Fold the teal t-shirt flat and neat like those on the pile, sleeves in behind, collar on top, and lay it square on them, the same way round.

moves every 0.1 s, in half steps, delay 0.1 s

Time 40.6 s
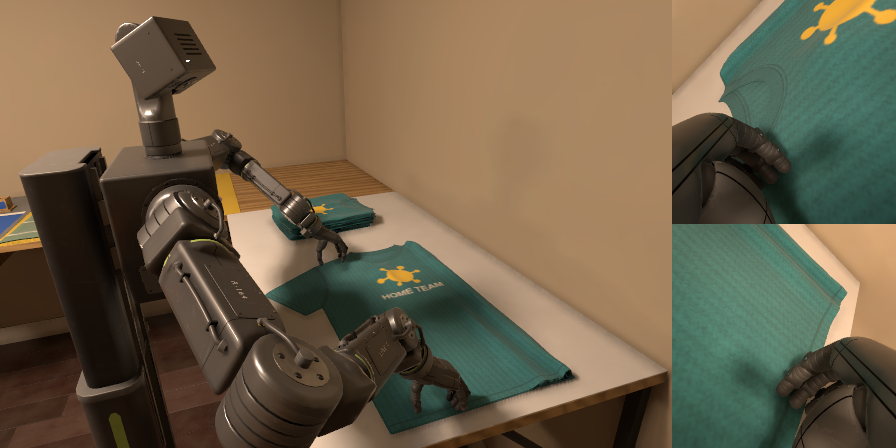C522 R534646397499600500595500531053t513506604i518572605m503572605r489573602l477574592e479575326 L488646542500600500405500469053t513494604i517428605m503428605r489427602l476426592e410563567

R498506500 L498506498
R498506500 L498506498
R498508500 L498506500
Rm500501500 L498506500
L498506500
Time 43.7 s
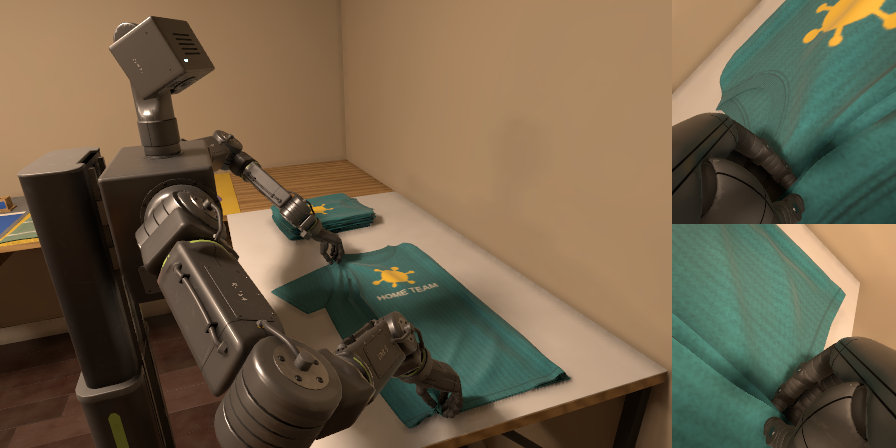C522 R534648397501600501595499530001t515538600i518551605m503551604r489548603l476549592e480576326 L489648541500600500405500469002t514463601i517447605m503449605r489452603l477451592e411564567

R498506500i499483494m500491497 L498504500m500510496r500503499l500502500
Rt501517492r500498500 Li499518493
Rl500499500 L498506502t502480490i500519493m500510496l500502500
Rt500518491i497483493m501491496r500498500l500498500 Lr500502500
R496506500t500519491i497482493r501498499 Lr500502500
L498506500t501479489i498519492m501510496r500502500l500501500
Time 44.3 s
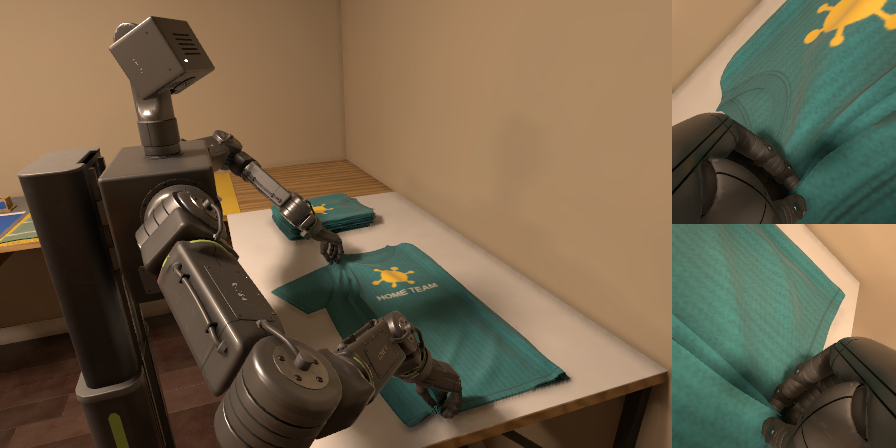C522 R534647397501600501595499530001t515537601i519551605m503550605r489545603l476546592e480576326 L489647542500600500405500469001t515463602i519449606m503451605r489455602l477454592e411564567

Rm500490496 Lr500502500
R498506500t500520490r500498500l501499500 L498504500
Li501519492l500501500
Ri497481492 Lr501501499
Lm501510495
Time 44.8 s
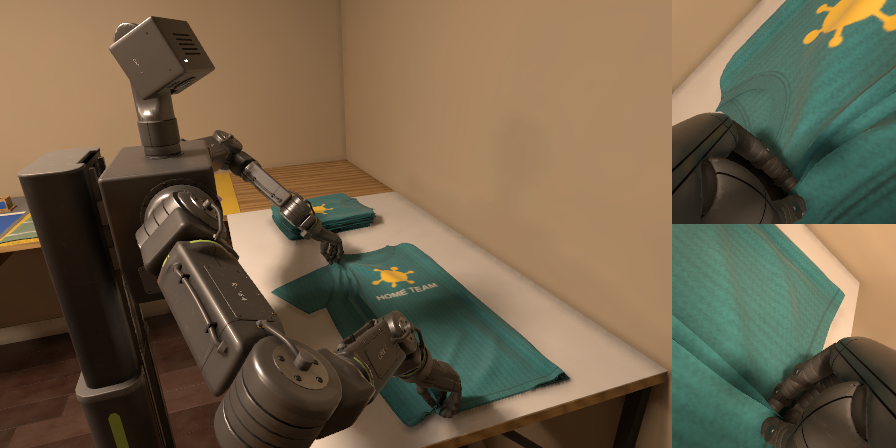C522 R534647396500600500595499530001t516537601i520551606m503550605r490543602l477545592e480576326 L489647541500600500405500469001t515464602i518449606m503451606r489456603l476456592e411564567

Rt500520489l500499500 Lt501478488
Rt501521489i491484493m501489496 Lr500501500
Rt502521489i491486494r500499500
hold
Ri499482492r500498500l500499500
